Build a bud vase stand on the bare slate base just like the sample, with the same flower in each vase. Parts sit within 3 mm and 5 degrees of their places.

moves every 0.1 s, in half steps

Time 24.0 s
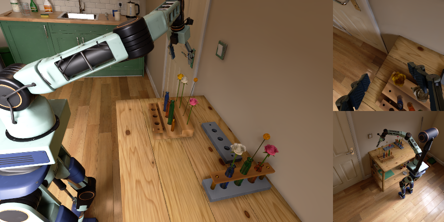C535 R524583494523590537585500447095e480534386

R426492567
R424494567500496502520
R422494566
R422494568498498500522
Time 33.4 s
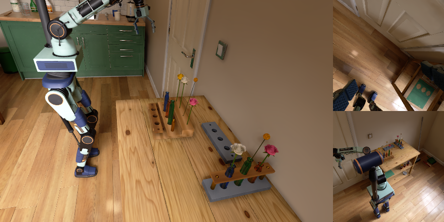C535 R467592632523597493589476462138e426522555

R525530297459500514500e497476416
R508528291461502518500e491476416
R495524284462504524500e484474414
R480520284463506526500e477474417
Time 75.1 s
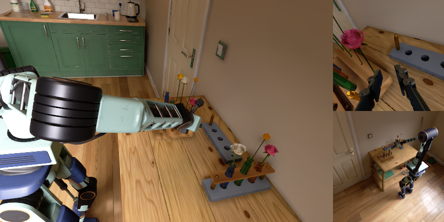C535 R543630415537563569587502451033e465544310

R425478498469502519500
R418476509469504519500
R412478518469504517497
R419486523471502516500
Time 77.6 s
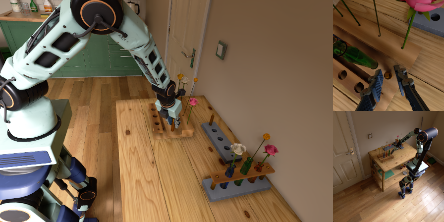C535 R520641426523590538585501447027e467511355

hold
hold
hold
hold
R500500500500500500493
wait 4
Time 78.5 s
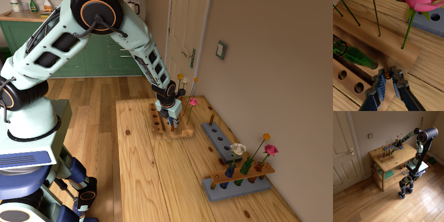C535 R520641426523590538585501447015e468511355

R500486500
R500474498
R506464489500504500500
R516460478500512500500
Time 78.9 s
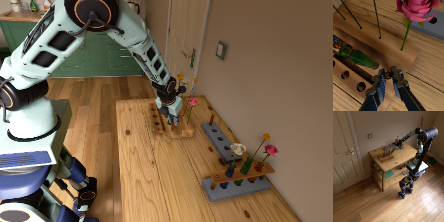C535 R521636425524590538584501446015e465509353

R533462461500518500500
R545472445500524500500
R558480443500530500500
R569486448500534500500
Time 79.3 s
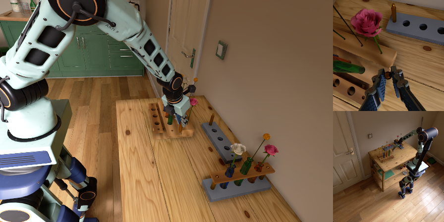C535 R530630414530590533573501431015e461506349

R580492456500536498500e513508510
R593494454500536498500e522518512
R596496455500534500500
R598498459500530498500
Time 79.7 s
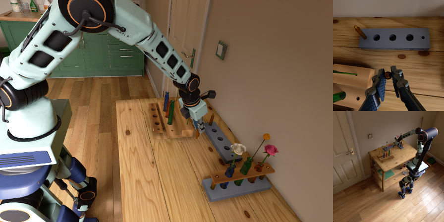C535 R547629406536590525555501417015e466511351

R601500462498528498500
R603502462498528498500
R603504464498528498500
R599508463500530498500
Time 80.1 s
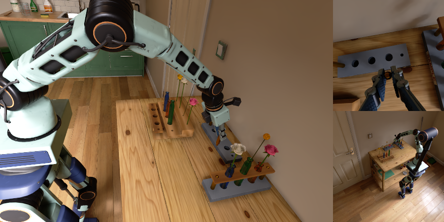C535 R572629396541590515533501406015e475521354

R584514469500530498500
R567520476498528498500e532552526
R538520488499520496500
R517518495499512496500
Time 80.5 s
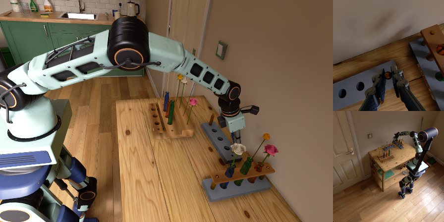C535 R587634391543590507514501401015e482532358

R504508501
hold
hold
hold
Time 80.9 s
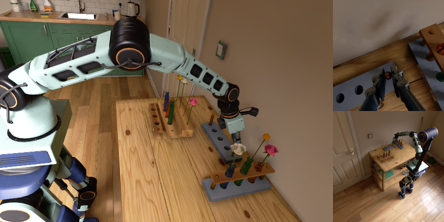C535 R587635391544589506512500401015e482532360

R500506500502500502500
R500512498
R500514498
R500512500
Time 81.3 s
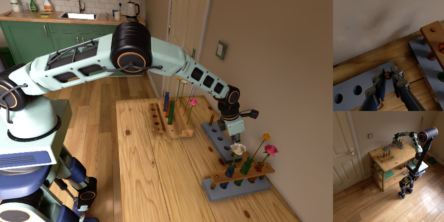C535 R587637391543590506512501401015e483534359

R500512500
R500514500
R500518500
R500518500
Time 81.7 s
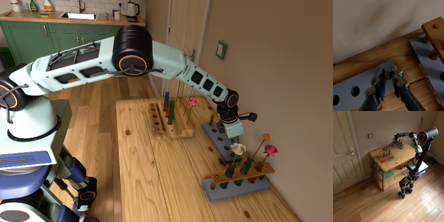C535 R587641391543590506512501401015e484536360

hold
hold
R498506500500500502515
hold
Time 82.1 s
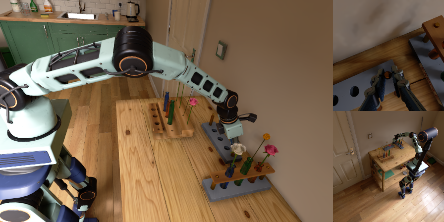C535 R587642391543590506512501401021e484536360

R500504500500500500500
hold
R498496502
R494486499
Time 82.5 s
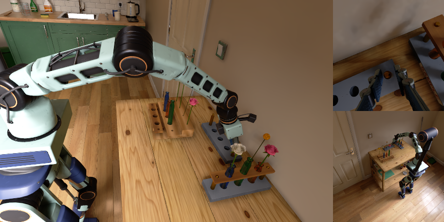C535 R587641391543590506512501401030e484536360

R486472498
R478456496
R472448497500498500500
R469458501496488501500
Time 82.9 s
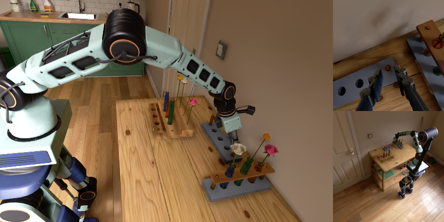C535 R582632390544590507514501401030e480528358

R466474509491478503503
R455486517489472502500
R439490525489468502504
R424494532488466502500
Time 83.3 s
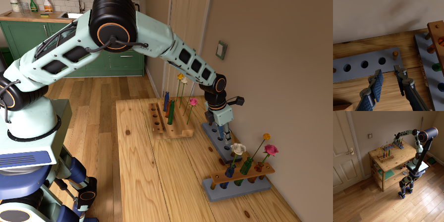C535 R570628394541591509535493407030e475520356

R417498535487468504505
R412502540489468504500
R410502542489468504505
R406504543489470502500
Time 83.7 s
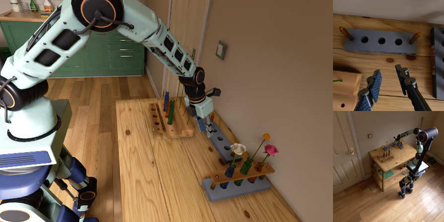C535 R551628403538592510557486419036e467511357

R405506545489470502500e465462529
R406508543489470504500
R407508546489470504500
R414506545489468504503
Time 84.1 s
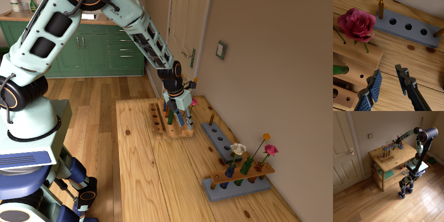C535 R530630413534593511574480436038e460503364

R416508543487468504500
R422508542487468504500
R428508543489468504500
R437508540489468502500
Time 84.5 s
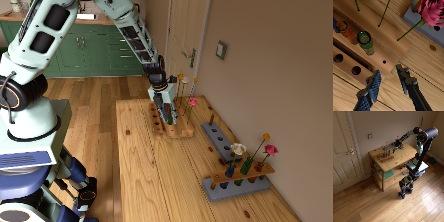C535 R513631422530595510588477458039e455499369

R440506543488466502503
R447506542487466504500
R453508539489466504503
R459508540489468502500
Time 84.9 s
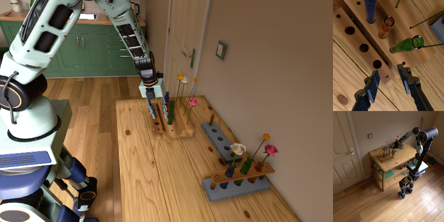C535 R502633431526596509596476485045e455499373

R465506543489468502505
R469508552489468502500
R478512559489470502505
R481518568489474502500
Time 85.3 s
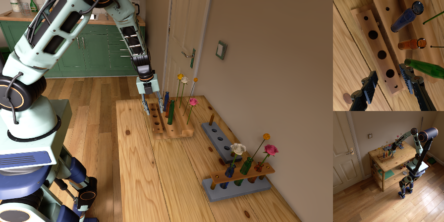C535 R496635443523597506597477510055e459503379

R485524565492480501500
R493524543496484501500
R501520516498490500500
R501512504500496500500
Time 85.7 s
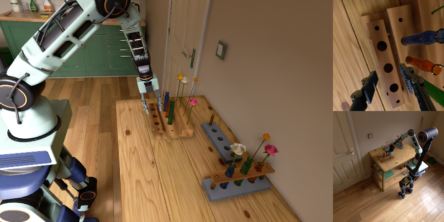C535 R494640450522598505595478520055e464509386

hold
hold
hold
R504510499
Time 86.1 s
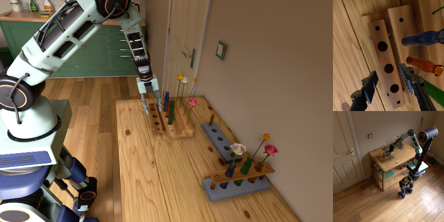C535 R494640450522598505595478520055e464509386

R506522499
R508532501
R508536501
R508528501
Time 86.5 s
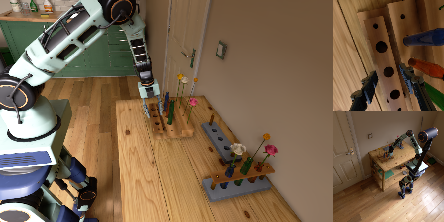C535 R496647451521598505596478520055e467513389

R506520501
R502512500
R500506500
hold
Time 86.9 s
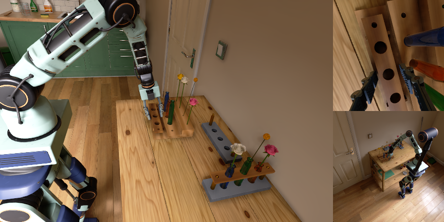C535 R496649451521598505595478520055e468515390

hold
R500500500500500500479
hold
hold
hold
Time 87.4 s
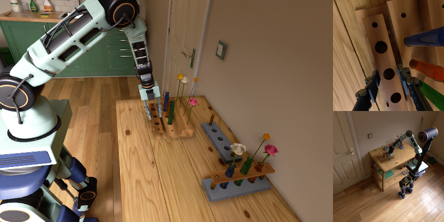C535 R496649451521598505595478520042e468515390

hold
hold
R500500500500500500492
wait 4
R500488500
R500472500
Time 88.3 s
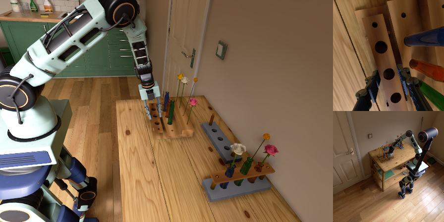C535 R496649451521598505595478520042e468515389

R500454498
R503440496
R505422495
R508406491500498500500
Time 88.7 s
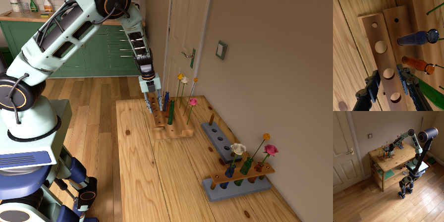C535 R497635450522597505595478520042e463508383

R513398482
R521400473
R530406464
R538412453498498502500
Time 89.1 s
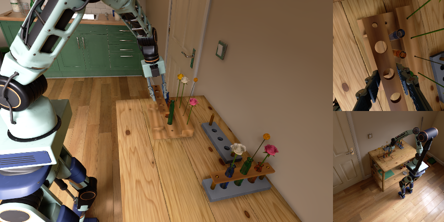C535 R501613445522597506595477521042e455499372

R548426443
R555438434
R559456426500498500500
R566468420
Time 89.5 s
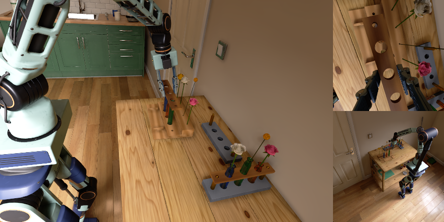C535 R513599431521598506595478523042e450496361

R569480422
R573486425
R578488430498498500500
R581488436
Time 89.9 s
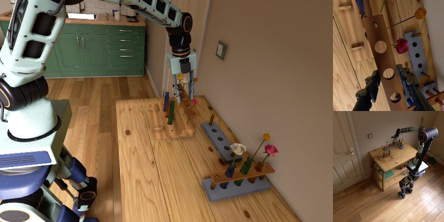C535 R529596414521598506595478524042e454500352

R591490450500498498500
R599490463
R601494488
R604496509498498498500
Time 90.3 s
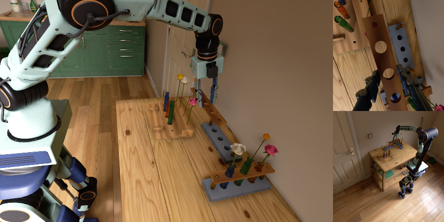C535 R550593406520598507594478525042e466510351

R599508526
R595522538
R583548538501498496500
R568570531
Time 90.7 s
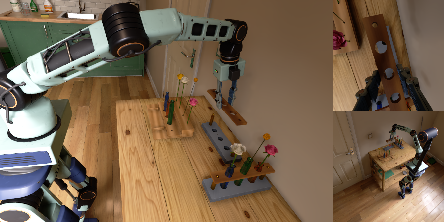C535 R569597412520598507594479526042e480528364

R549586522
R534596518
R520592511
R509582506500498498500
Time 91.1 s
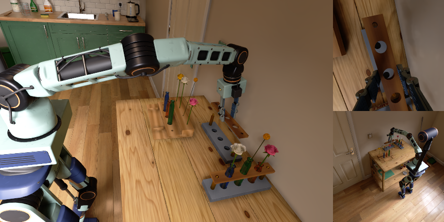C535 R578617416521598507594478526042e487543370

R504560503e506518503
R500540502e504510503
R500516502
hold
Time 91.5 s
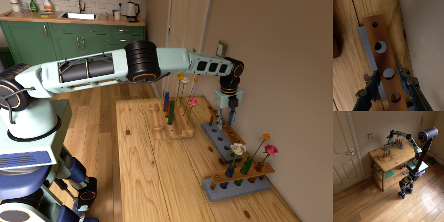C535 R579629416521597507594478527042e488546370

hold
hold
hold
R497502504
R497508506500502502500
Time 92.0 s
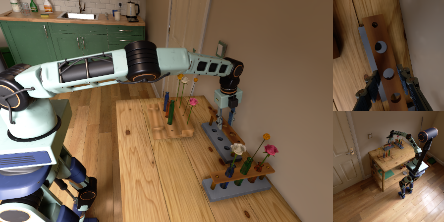C535 R579629417521597507594478527042e488546370

R499510504
R500512500
R500512498
R500514500
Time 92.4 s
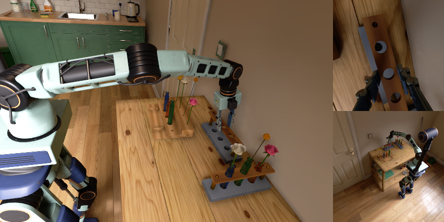C535 R579632417521598507594478527042e488548371

R500514500
R500514500
hold
R500504500
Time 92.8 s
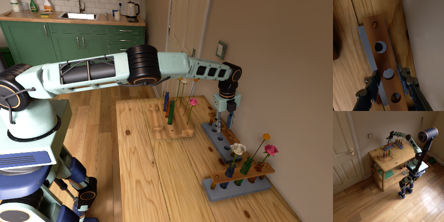C535 R579634417521598507594478526042e488549371

hold
hold
R500504500500500500514
hold
hold
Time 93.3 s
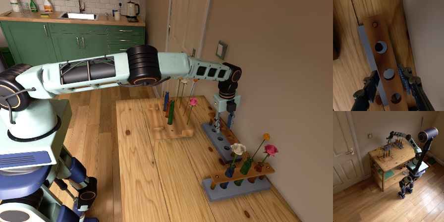C535 R579634417521598507594478527054e488549371

hold
R498490500
R494474499
R488460496502502500500
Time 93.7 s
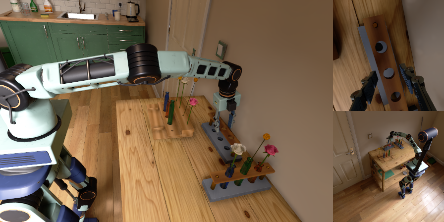C535 R578632417521598507594478526056e488547370

R483456495504508501500
R462460494508516501497
R434466493512526502500
R411474488514532502497
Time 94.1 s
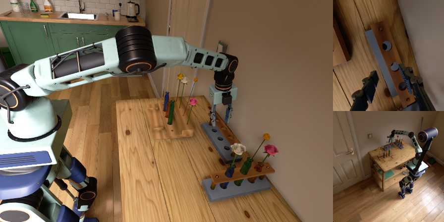C535 R570623416522597510596477513053e483534362

R405482487514532502500
R410488491514530502500
R421490497515532505500e451434478
R429488501515534505496
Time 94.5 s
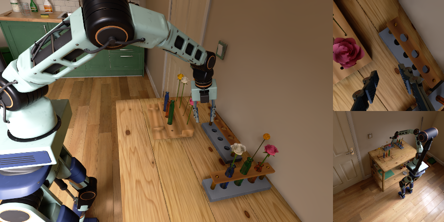C535 R551620414524596514597477487051e471516353

R436488506515534505500
R439486512516532503500
R441484517516534503500
R442482523516534503496
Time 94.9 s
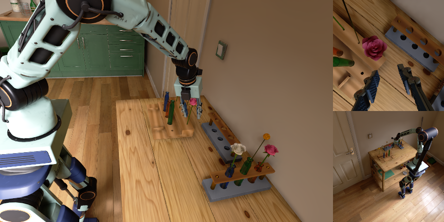C535 R537616416528594519590482460047e461505353

R443482527514532502500
R442480533513532504500
R436476542516534503500
R433474550516534503495
